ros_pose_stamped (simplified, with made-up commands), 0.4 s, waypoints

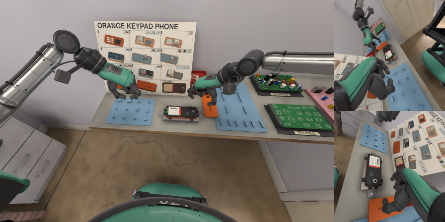R 478 -102 49, -3 -5 -100, 48 87 -6, 39, tips 15 10 114, 15 84 116, 6 43 74, -10 40 66, -21 39 59. L 425 178 99, 1 0 -100, -8 100 0, 5, tips 18 -33 107, 18 -62 108, 6 -43 74, -10 -40 66, -21 -39 59. Base. Head 5 46. Camera 133 7 432, 59 6 -80, 8 -100 -1
right_pose: {position: {x: 0.4783, y: -0.1022, z: 0.0488}, orientation: {x: -0.249, y: -0.968, z: 0.027, w: 0.009}}
right_gripper: {position: 0.0389}
right_thumb: {thumb_x: 0.0151, thumb_y: 0.0098, thumb_z: 0.1145}
right_index: {index_x: 0.0146, index_y: 0.0841, index_z: 0.1157}
right_middle: {middle_x: 0.0060, middle_y: 0.0432, middle_z: 0.0740}
right_ring: {ring_x: -0.0098, ring_y: 0.0403, ring_z: 0.0660}
right_little: {little_x: -0.0215, little_y: 0.0392, little_z: 0.0593}
left_pose: {position: {x: 0.4254, y: 0.1781, z: 0.0992}, orientation: {x: -0.038, y: 0.999, z: 0.000, w: 0.006}}
left_gripper: {position: 0.0049}
left_thumb: {thumb_x: 0.0177, thumb_y: -0.0326, thumb_z: 0.1066}
left_index: {index_x: 0.0184, index_y: -0.0615, index_z: 0.1079}
left_middle: {middle_x: 0.0064, middle_y: -0.0435, middle_z: 0.0738}
left_ring: {ring_x: -0.0100, ring_y: -0.0401, ring_z: 0.0660}
left_little: {little_x: -0.0211, little_y: -0.0394, little_z: 0.0593}
base: {forward: 0.0000, left: 0.0000, turn_left: 0.000}
head: {pan: 0.084, tilt: 0.804}

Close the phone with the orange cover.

right_pose: {position: {x: 0.4927, y: -0.1368, z: 0.0437}, orientation: {x: -0.068, y: -0.997, z: 0.033, w: 0.005}}
right_gripper: {position: 0.0391}
right_thumb: {thumb_x: 0.0150, thumb_y: 0.0095, thumb_z: 0.1146}
right_middle: {middle_x: 0.0060, middle_y: 0.0432, middle_z: 0.0741}
right_ring: {ring_x: -0.0099, ring_y: 0.0404, ring_z: 0.0658}
right_little: {little_x: -0.0210, little_y: 0.0390, little_z: 0.0593}
left_pose: {position: {x: 0.4259, y: 0.1780, z: 0.0994}, orientation: {x: -0.038, y: 0.999, z: 0.000, w: 0.006}}
left_gripper: {position: 0.0045}
left_thumb: {thumb_x: 0.0176, thumb_y: -0.0320, thumb_z: 0.1065}
left_middle: {middle_x: 0.0064, middle_y: -0.0434, middle_z: 0.0738}
left_ring: {ring_x: -0.0098, ring_y: -0.0402, ring_z: 0.0658}
left_little: {little_x: -0.0216, little_y: -0.0394, little_z: 0.0591}
base: {forward: 0.0001, left: 0.0001, turn_left: 0.000}
